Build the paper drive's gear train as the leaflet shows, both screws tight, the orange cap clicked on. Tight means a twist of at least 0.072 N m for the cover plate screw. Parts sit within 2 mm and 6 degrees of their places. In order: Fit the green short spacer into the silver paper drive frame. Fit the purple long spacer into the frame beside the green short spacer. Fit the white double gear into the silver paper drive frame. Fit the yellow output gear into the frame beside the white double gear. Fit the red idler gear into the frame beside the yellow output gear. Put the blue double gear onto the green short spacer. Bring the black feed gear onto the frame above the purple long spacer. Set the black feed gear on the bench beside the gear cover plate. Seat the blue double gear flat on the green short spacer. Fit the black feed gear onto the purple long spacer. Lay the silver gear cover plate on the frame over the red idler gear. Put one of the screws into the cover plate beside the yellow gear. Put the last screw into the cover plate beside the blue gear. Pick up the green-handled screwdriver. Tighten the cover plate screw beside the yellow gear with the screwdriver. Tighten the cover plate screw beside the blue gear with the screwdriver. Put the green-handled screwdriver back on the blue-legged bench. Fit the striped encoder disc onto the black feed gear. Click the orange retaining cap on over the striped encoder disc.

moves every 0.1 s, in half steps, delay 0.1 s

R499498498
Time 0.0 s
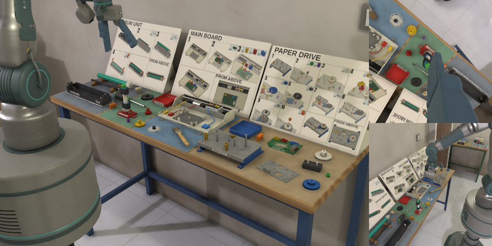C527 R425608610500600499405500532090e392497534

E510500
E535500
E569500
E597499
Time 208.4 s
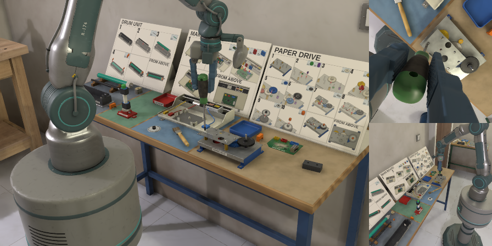C527 R510631563493600504599508485031e445515521

R482498509500394498500
R481496507500396498500
R480496503500394500500
R481496500500394500500
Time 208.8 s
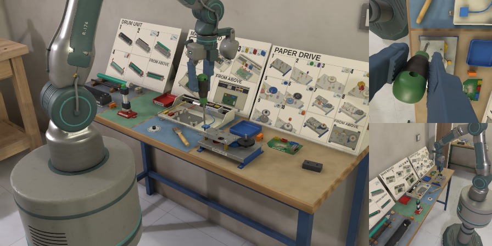C527 R506631565492600497579508561031e444515523

R482498496500394500500
R480498492500394500500
R482498488500394500500
R483496487500394500500
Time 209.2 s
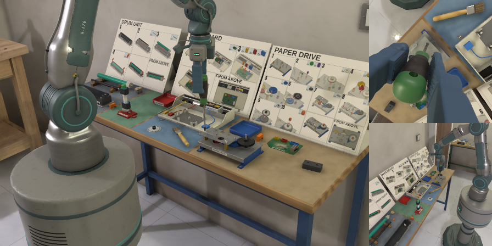C527 R503632564496600493510507599031e442514523

R488496484498394500500
R491496482498394500500
R495496481498394499500
R496498481498394499500
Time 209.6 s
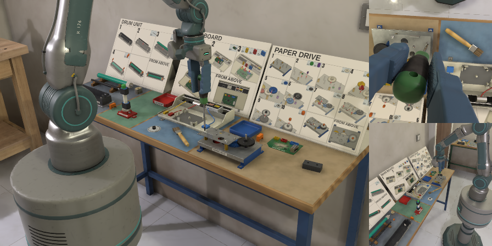C527 R501632561502600492435508576031e437512521

R502496482499394499500
R504496481499394498500
R507496485499394498500
R510498486500394498500
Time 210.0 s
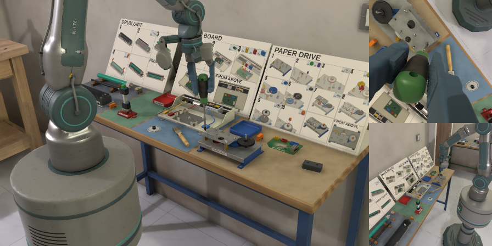C527 R502631557508600497400508506031e433511517

R512498488498394500500
R515496491498398500500
R511496496498416499500
R507498498500438497500
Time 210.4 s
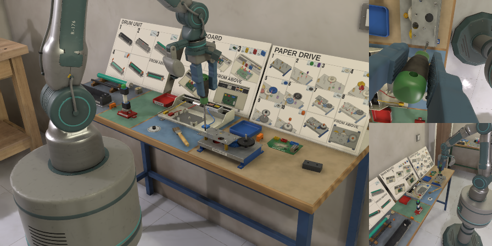C527 R505631555508600502419508441031e434511515

R501498499500466497500
R499498498
hold
R497498500
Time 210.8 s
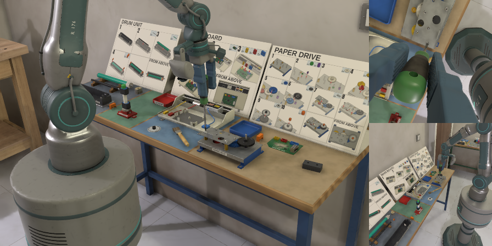C527 R506632555508600504440508420031e434511515

R497498500501500502500
hold
hold
hold
R498498497503498500500
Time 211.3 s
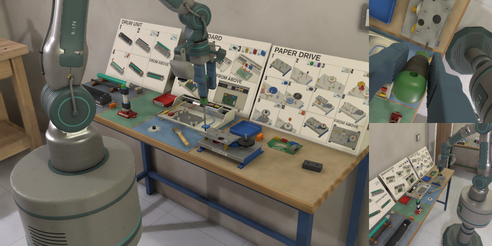C527 R506632555507600505440508420031e435511515

R498500497
R499504498
R497504500
R497504500500504500500
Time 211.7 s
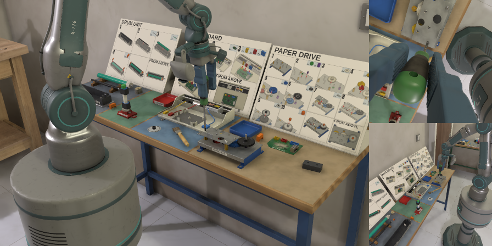C527 R506632555507600506441509420031e435511515

R492502499500524500500
R489500498501546502500
R483500502501574502500
R482500505501596501500
